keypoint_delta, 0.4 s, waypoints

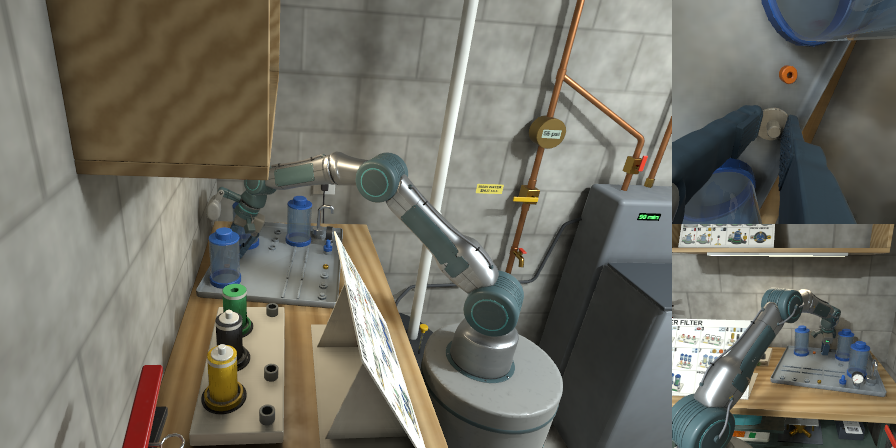R -283 688 1229, -41 91 -4, -91 -41 -10, 24. Base. Camera 720, 3 42 91, 100 -7 0

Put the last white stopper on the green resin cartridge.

R500499500492496499512505501 B500500500
